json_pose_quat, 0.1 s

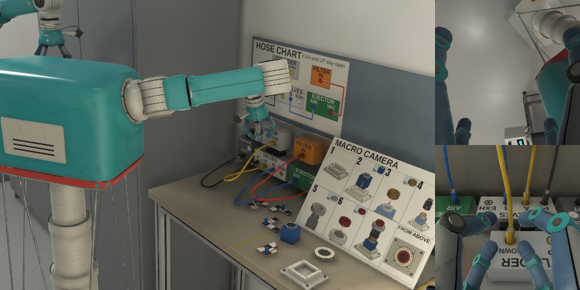R 477 -466 204, 22 -15 -96, 96 23 19, 34, tips 0 -23 123, 24 0 123, 0 24 123, -24 0 123. L 239 179 428, 0 0 -100, 0 -100 0, 126, tips 0 73 123, 73 0 123, 0 -73 123, -73 0 123. Camera -1181 -843 835, 88 28 -37, 32 -95 3
{"right": {"position": [0.477, -0.466, 0.204], "rotation": [0.135, 0.621, 0.772, 0.012], "gripper": 0.034, "thumb": [0.000, -0.023, 0.123], "index": [0.024, 0.000, 0.123], "middle": [0.000, 0.024, 0.123], "ring": [-0.024, 0.000, 0.123]}, "left": {"position": [0.239, 0.179, 0.428], "rotation": [0.002, 1.000, 0.001, 0.001], "gripper": 0.126, "thumb": [0.000, 0.073, 0.123], "index": [0.073, 0.000, 0.123], "middle": [0.000, -0.073, 0.123], "ring": [-0.073, 0.000, 0.123]}}

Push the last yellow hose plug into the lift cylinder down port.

{"right": {"position": [0.432, -0.449, 0.216], "rotation": [0.117, 0.623, 0.774, 0.008], "gripper": 0.043, "thumb": [0.000, -0.032, 0.123], "index": [0.032, 0.000, 0.123], "middle": [0.000, 0.032, 0.123], "ring": [-0.032, 0.000, 0.123]}}
